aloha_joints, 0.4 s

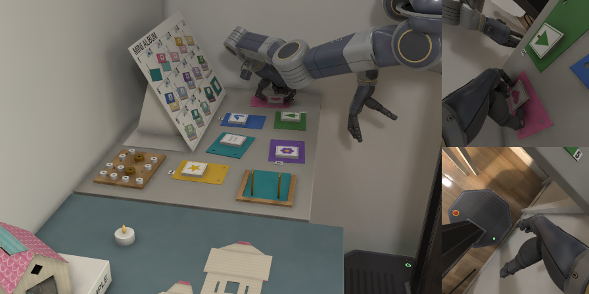R joints 2 -45 -4 142 2 -100 0, 102 -170 761, -65 4 -76, 76 7 -64, 96, tips 15 -12 123, 21 106 124, 4 106 125, -13 107 122, -28 104 102. L joints -29 71 -61 23 97 -92 -134, 412 -217 805, 3 -35 -94, 100 10 0, 37, tips 15 -11 112, 15 -82 113, 6 -44 74, -10 -40 66, -21 -39 60. Torso joints 511. Base. Camera 273 1249 1401, 19 -87 -46, -98 -21 0
[-0.502, 1.247, -1.059, 0.410, 1.693, -1.609, -2.333, 0.39, 0.015, -0.011, 0.112, 0.015, -0.082, 0.113, 0.006, -0.044, 0.074, -0.010, -0.040, 0.066, -0.021, -0.039, 0.060, 0.032, -0.788, -0.071, 2.483, 0.031, -1.752, -0.007, 1.00, 0.015, -0.012, 0.123, 0.021, 0.106, 0.124, 0.004, 0.106, 0.125, -0.013, 0.107, 0.122, -0.028, 0.104, 0.102, 0.511, 0.000, 0.000, 0.000]

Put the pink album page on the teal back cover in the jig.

[-0.517, 1.243, -1.058, 0.377, 1.689, -1.604, -2.352, 0.30, 0.016, -0.017, 0.107, 0.016, -0.076, 0.107, 0.006, -0.044, 0.075, -0.010, -0.040, 0.065, -0.021, -0.039, 0.060, 0.033, -0.783, -0.069, 2.482, 0.032, -1.757, -0.008, 1.00, 0.015, -0.012, 0.123, 0.021, 0.106, 0.124, 0.004, 0.106, 0.125, -0.013, 0.107, 0.122, -0.028, 0.104, 0.102, 0.510, 0.000, 0.000, 0.000]
